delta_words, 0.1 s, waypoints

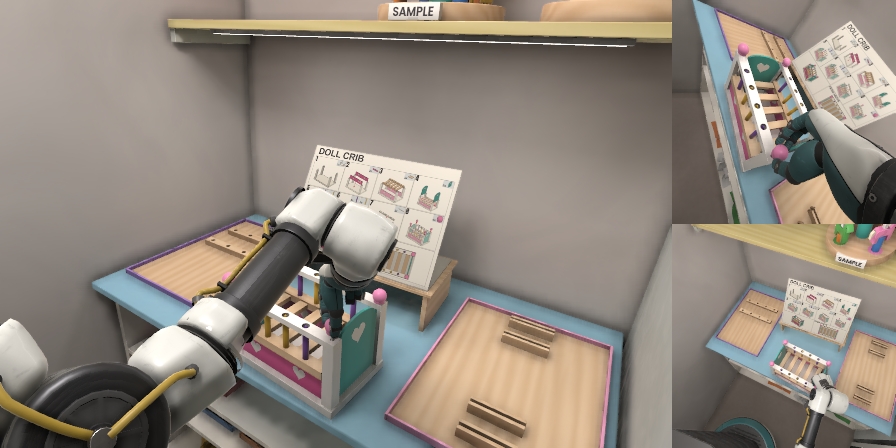R 9 409 548, 0 100 0, -14 0 99, 18, tips 15 28 124, 24 61 125, 6 62 126, -10 43 56, -22 42 51. Base. Camera 601, 1 40 92, 100 -3 0

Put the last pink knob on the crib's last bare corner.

R down 8 close 14t502515495i499493498m500492496r500500500l500500500 B500500499
